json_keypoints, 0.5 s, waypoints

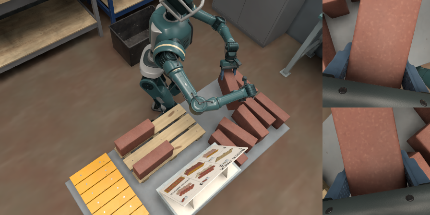R 486 -241 230, -15 39 -91, 95 32 -2, 67. L 438 -101 230, 12 -39 -91, -94 -33 2, 67. Base. Camera 129 -1166 1536, -5 50 -86, 99 17 4
{"right": {"points": [503.6, -287.5, 338.9, 444.6, -255.2, 230.4, 526.8, -227.0, 228.9]}, "left": {"points": [423.4, -54.1, 339.7, 396.5, -115.6, 231.1, 478.7, -87.2, 229.5]}, "base": [0.0, 0.0, 0.000]}

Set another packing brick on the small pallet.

{"right": {"points": [478.0, -317.9, 349.5, 438.4, -268.3, 240.6, 515.3, -266.4, 240.7]}, "left": {"points": [475.6, -67.9, 351.2, 438.3, -120.8, 243.0, 515.6, -118.0, 242.6]}, "base": [-0.1, -0.1, 0.000]}
